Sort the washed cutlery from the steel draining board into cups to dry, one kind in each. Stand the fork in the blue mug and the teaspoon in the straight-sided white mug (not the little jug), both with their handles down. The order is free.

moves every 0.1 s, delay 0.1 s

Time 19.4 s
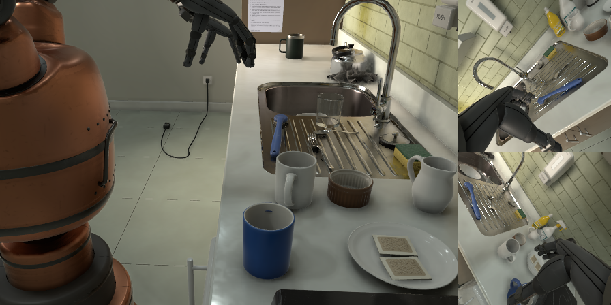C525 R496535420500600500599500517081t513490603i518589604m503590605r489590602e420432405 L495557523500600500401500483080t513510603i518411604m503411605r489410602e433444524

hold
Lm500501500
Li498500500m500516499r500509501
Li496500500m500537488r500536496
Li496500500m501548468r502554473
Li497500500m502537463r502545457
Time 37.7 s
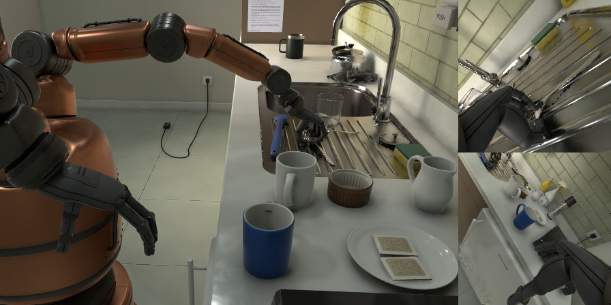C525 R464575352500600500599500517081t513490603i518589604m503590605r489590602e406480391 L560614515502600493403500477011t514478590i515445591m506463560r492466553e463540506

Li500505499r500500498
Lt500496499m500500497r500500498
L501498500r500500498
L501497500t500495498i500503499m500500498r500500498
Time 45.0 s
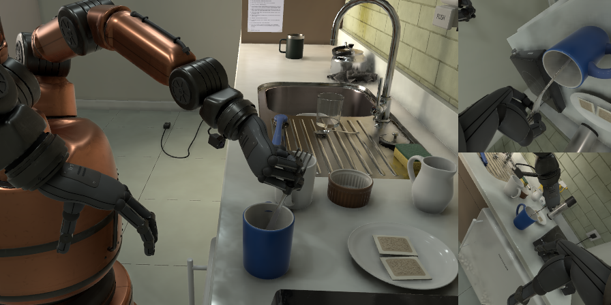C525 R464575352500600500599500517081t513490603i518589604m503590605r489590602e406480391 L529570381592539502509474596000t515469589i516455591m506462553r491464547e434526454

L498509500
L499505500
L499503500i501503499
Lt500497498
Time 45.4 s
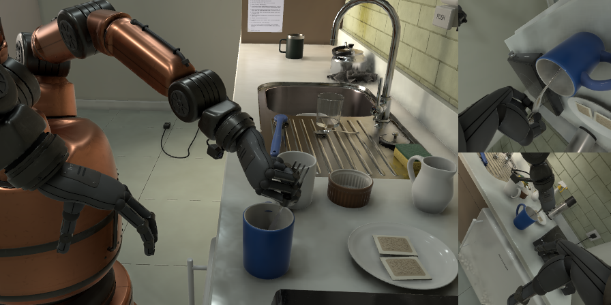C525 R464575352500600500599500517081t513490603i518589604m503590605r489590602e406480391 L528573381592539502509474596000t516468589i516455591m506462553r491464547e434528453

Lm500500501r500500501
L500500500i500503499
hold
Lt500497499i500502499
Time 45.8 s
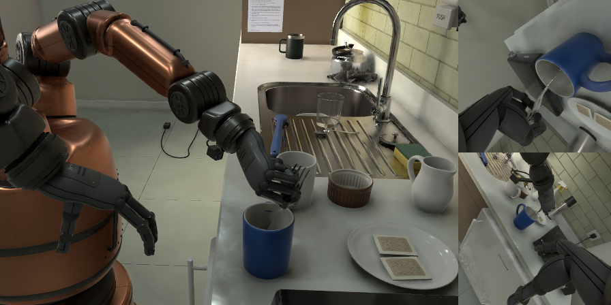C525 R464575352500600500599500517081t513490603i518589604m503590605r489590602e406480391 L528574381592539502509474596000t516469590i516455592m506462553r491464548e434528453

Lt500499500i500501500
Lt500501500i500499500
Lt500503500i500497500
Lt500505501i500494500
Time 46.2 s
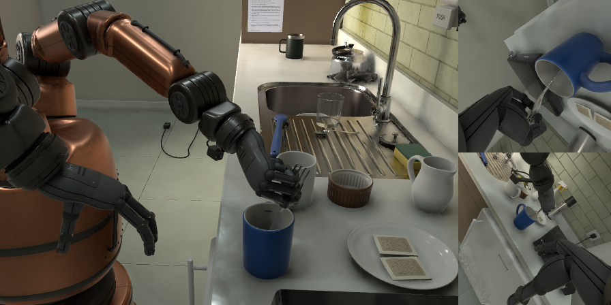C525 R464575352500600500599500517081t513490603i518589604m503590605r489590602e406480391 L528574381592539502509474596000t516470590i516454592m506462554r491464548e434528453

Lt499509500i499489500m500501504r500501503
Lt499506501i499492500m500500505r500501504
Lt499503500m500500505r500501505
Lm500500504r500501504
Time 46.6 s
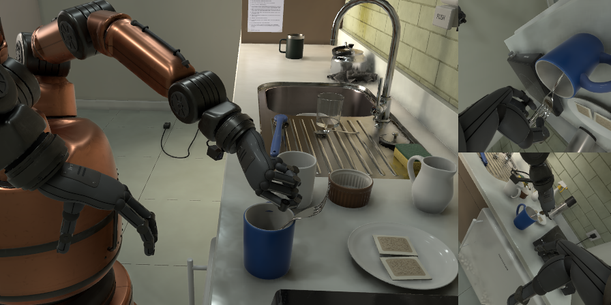C525 R464575352500600500599500517081t513490603i518589604m503590605r489590602e406480391 L528574381592539502509474596011t515477591i515445592m506462557r491465551e434528453

L498498500m500501504r501501504
L495496500
L491492500
L488487501t499505501i499495500
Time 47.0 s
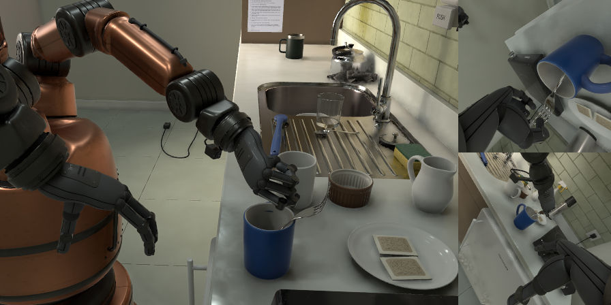C525 R464575352500600500599500517081t513490603i518589604m503590605r489590602e406480391 L527573381592539502509474596010t514477591i515444592m506463562r492466555e434527453

L487482504500500501500
L487478508499501503500t499504500
L489474513499500505500t500502499
L492472518499500507500
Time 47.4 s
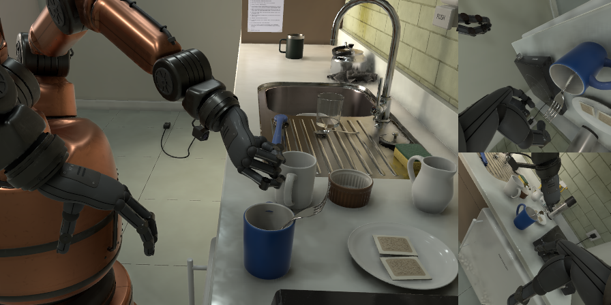C525 R464575351500600500599500517081t513490603i518589604m503590605r489590602e406480391 L521565384591542502510475596017t514481591i514440592m506463562r492466555e430517455

L494473518499500507500
L497476517499500506500
L498483512499500505500
L498489507500500503500
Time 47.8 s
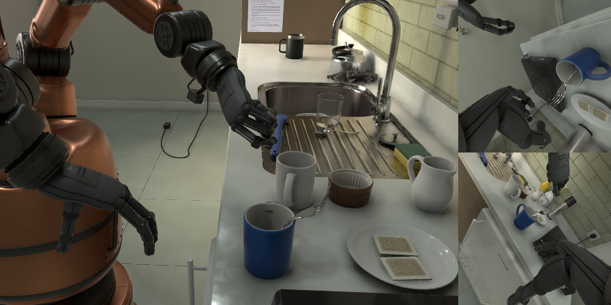C525 R464575352500600500599500517081t513490603i518589604m503590605r489590602e406480391 L519555390587550501512477597018t514482590i514439592m506463562r492466555e430506464

L499495504
L500498501
hold
hold
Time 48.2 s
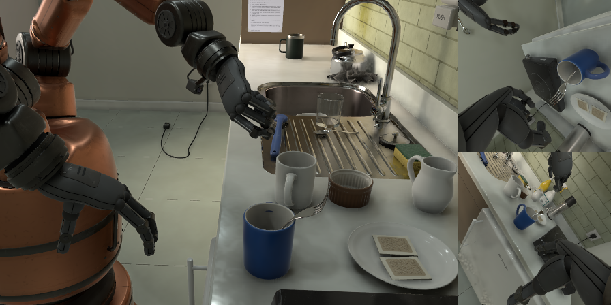C525 R464575352500600500599500517081t513490603i518589604m503590605r489590602e406480391 L519553392585552501512478597018t514482590i514439592m506463562r492466555e430504466

hold
Lt500502503i500497504m499500504
Lt500509510i501488511m499496519
Lt500520514i502478513m499476537
Lt501525510i504477508m500456538
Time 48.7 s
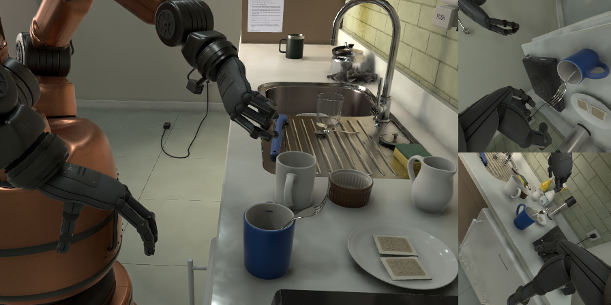C525 R464575352500600500599500517081t513490603i518589604m503590605r489590602e406480391 L519553392585552501512478597027t514487597i514431600m505463574r492466555e430504466

Lt500520503i504487502m499455524
Lt499511499i505494499m502467507
Li503497499m501483500
hold
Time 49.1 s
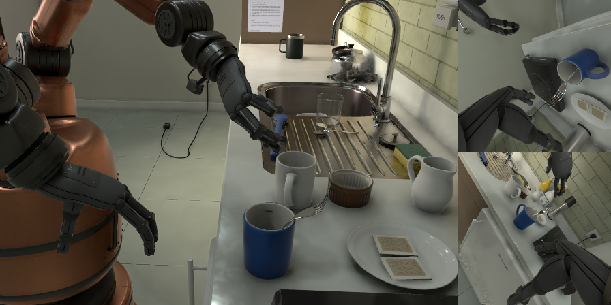C525 R464575352500600500599500517081t513490603i518589604m503590605r489590602e406480391 L519553392585552501512478597080t514510603i519413605m504415606r492466555e430504466

hold
L501500504499499501500t500495501i500508501m500505500
L503500508499497502500m500505500
L506500515499494504500t500492501i500508501m500505500
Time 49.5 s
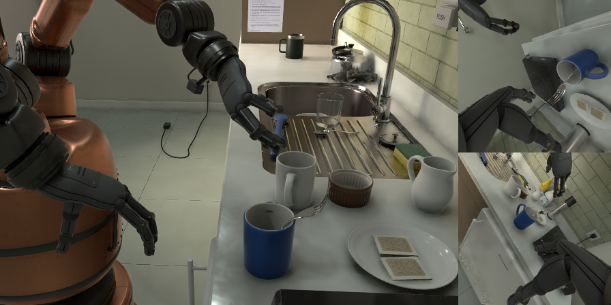C525 R464575352500600500599500517081t513490603i518589604m503590605r489590602e406480391 L519553393585553502511479597080t513508604i520415605m505413605r492466555e430503467

L508500521498492505500t499493500i500506500m500505500
L511500528498489506500i500505500m500505500
L513501534497486507500t500495500i500505500m500505500
L514501537496485508500t500494500i500505500m500505500
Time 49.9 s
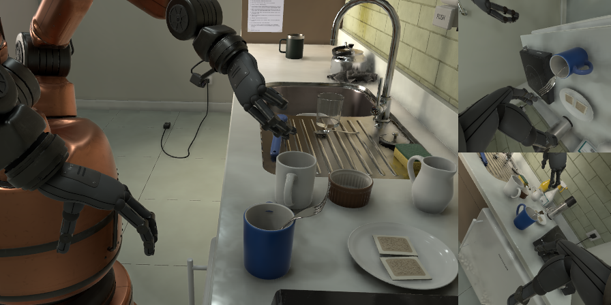C525 R464575352500600500599500517081t513490603i518589604m503590605r489590602e406480391 L523553404579560512499482598066t512500604i520423605m505419605r492466555e430502469

L515501538496485508500t500494500i500505500m500505500
L516501539496485508500t500494500i500505500m500505500e502498505
L515501539495484508500t500495500i500505500m500505500
L515502538494484507500t500495500i500505500m500505500
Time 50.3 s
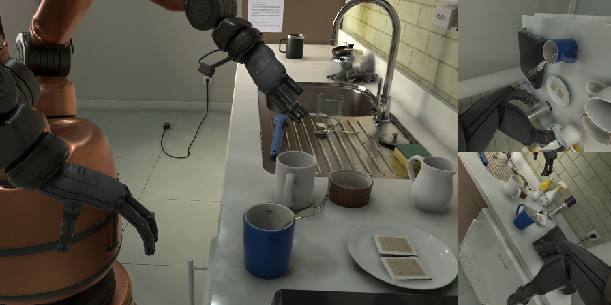C525 R464575352500600500599500517081t513490603i518589604m503590605r489590602e406480391 L529554419569569523481486597055t513495604i520428605m505424605r492466555e431500472

L516503539494485507500t500495500i500505500m500505500
L516505540494485507500t500495500i500505500m500505500
L516507540494485506500t500496500i500505500m500505500
L515511539493485506500t500496500i500505500m500505500
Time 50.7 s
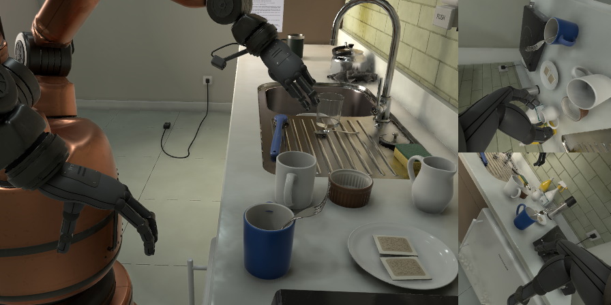C525 R464575352500600500599500517081t513490603i518589604m503590605r489590602e406480391 L536556439553579532457493590042t513488604i520435605m505431605r492466555e434500476

L515513539493485505500t500496500i500505500m500505500
L515514540493484505500t500496500i500505500m501505500
L515515539492484505500t500496500i500505500m501505500
L515516539492485504500t500496500i500505500m500505500
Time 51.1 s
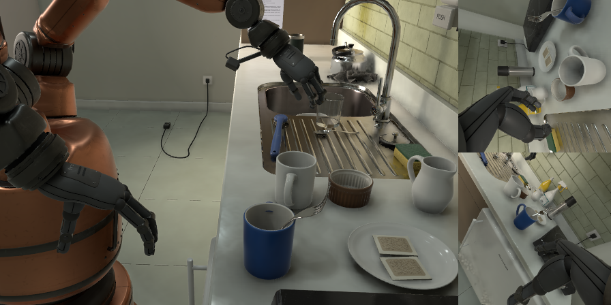C525 R464575352500600500599500517081t513490603i518589604m503590605r489590602e406480391 L542562456538586533438497578032t513484604i520441605m505437605r492466555e439502481

L516516540492485503500t500496500i500505500m500505500
L516516540491485503500t500496500i500505500m500505500
L515516540491485502500t500496500i500505500m500505500
L514517540491485502500t500496500i500505500m500505500
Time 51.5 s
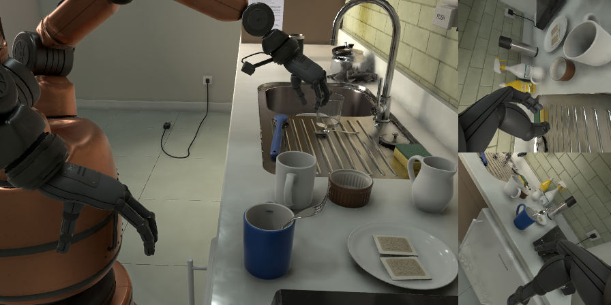C525 R464575352500600500599500517081t513490603i518589604m503590605r489590602e406480391 L549570473526592529421503562022t513480604i520447605m505443605r492466555e445506487

L514518540491485501500t500496500i500505500m500505500
L515519540491485501500t500496500i500504500m500505500
L515519540491485500500t500496500m500505500
L515520541491484500500t500495500m500505500
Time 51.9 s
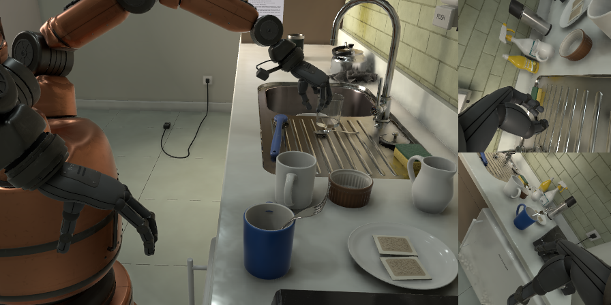C525 R464575352500600500599500517081t513490603i518589604m503590605r489590602e406480391 L555578490519596521409509541012t513475604i520452606m505449605r492466555e451511495

L514521540491484499500t500495500m500504500e513520513
L514521540492485498500t500495500
L514521540492485498500t500497499i500502499m500502499
L514521541491485498500t500493498i499504499m500504499r500500498
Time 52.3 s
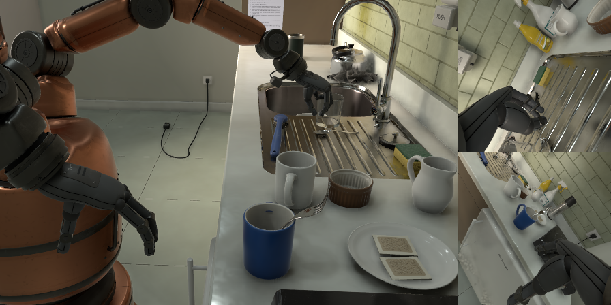C525 R464575352500600500599500517081t513490603i518589604m503590605r489590602e406480391 L561588508516598512403514517004t513470605i520453605m505453605r492466555e457520501

L513521540492486498500t500499500i501500500m499500500r499500500
L512521536493488497500i500499501m500499501
L511519530494490497500r500500501
L509515524496492498500i500499500m500499500
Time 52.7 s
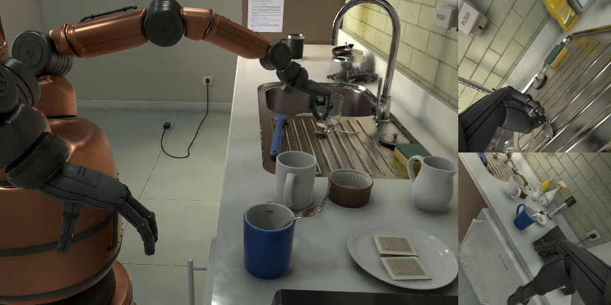C525 R464575352500600500599500517081t513490603i518589604m503590605r489590602e406480391 L567597524518598504402518496001t513468604i520454606m505454605r491466555e462531510

L506512517498495499500
L504508510
L502505506
L501502502500500500500
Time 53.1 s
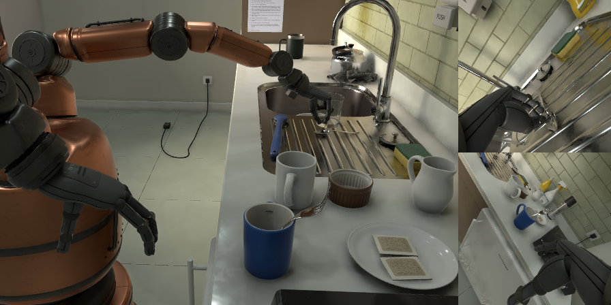C525 R464575352500600500599500517081t513490603i518589604m503590605r489590602e406480391 L570602530519598502402519489002t513468604i520454605m505453605r492466555e464541514

hold
hold
hold
L500502501
L500505501
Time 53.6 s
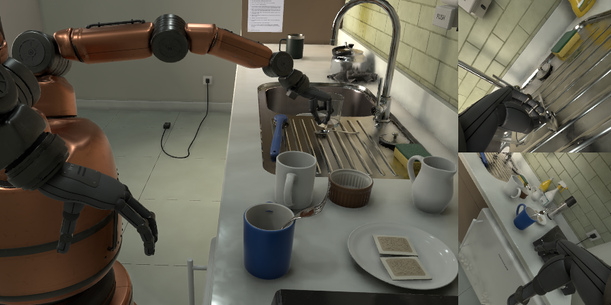C525 R464575352500600500599500517081t513490603i518589604m503590605r489590602e406480391 L570602530519598502402519489002t513468604i520453605m505453605r492466555e464542515

L500510501500501500500
L500512501
L499511501500501500500
L499508500
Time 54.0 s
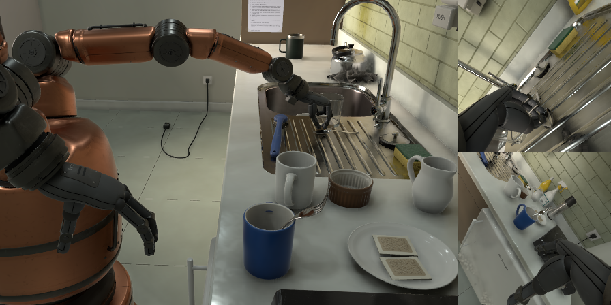C525 R464575352500600500599500517081t513490603i518589604m503590605r489590602e406480391 L570607531519598502402519490002t513468604i520453605m505453605r492466555e464545516

L500507500
L500506500
L500504501
L499504500
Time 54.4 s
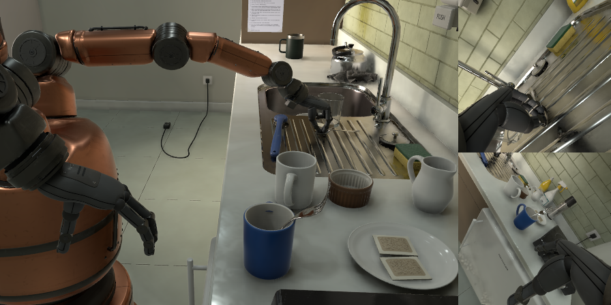C525 R464575352500600500599500517081t513490603i518589604m503590605r489590602e406480391 L570609531519598502402519491001t513467604i520453605m505453605r492466555e464547516

L499504500
Lt499503501m501500500
hold
hold
